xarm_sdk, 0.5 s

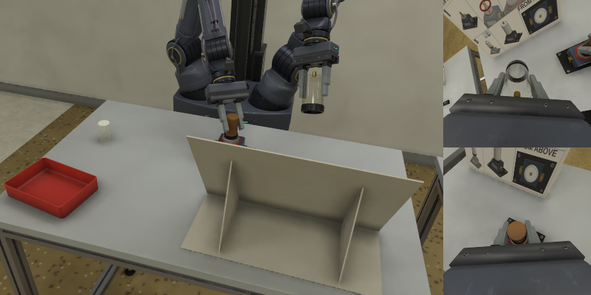R 534 82 107, 61 36 -70, 51 -86 0, 33. L 502 278 225, 60 11 -79, -41 -81 -42, 53. Base. Camera 1467 231 668, -82 -16 -56, -22 97 5
right.set_servo_cartesian([533.6, 81.8, 107.3, 179.9, -45.4, 30.8])
right.set_gripper_position(257)
left.set_servo_cartesian([502.1, 278.4, 225.0, -151.8, -26.4, -40.5])
left.set_gripper_position(407)
base.move(0.0, 0.0, 0.0)

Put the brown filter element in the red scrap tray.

right.set_servo_cartesian([538.5, 74.9, 150.4, 179.9, -45.3, 29.4])
right.set_gripper_position(8)
left.set_servo_cartesian([502.1, 278.5, 225.1, -151.8, -26.4, -40.5])
left.set_gripper_position(332)
base.move(-0.1, 0.1, 0.0)
